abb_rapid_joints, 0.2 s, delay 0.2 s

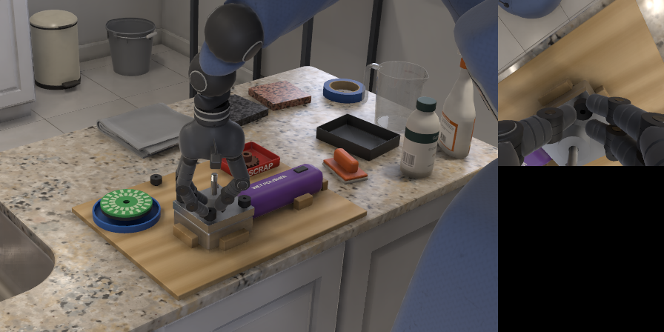R joints 130 11 -110 116 -70 26 139, 617 61 1026, 10 -10 -99, 61 79 -2, 9, tips 0 -17 176, 15 15 178, -15 16 178. Torso joints 566. Base. Camera -369 880 1784, 65 -60 -47, -66 -75 4
MoveAbsJ [130.2,11.2,-110.1,115.6,-69.9,26.2,138.9], vmax, fine, tool0;
g_MoveTo 9.5;
Set_thumb [0.0,-16.6,176.3];
Set_index [15.2,14.8,177.9];
Set_middle [-15.2,15.9,177.8];
Set_torso [566.1];
Set_base [0.0,0.0,0.0];

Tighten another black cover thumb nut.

MoveAbsJ [132.7,10.2,-113.3,115.5,-66.0,27.5,94.4], vmax, fine, tool0;
g_MoveTo 10.1;
Set_thumb [0.0,-16.6,176.4];
Set_index [15.2,15.1,177.9];
Set_middle [-15.2,15.2,178.2];
Set_base [0.0,-0.1,0.0];
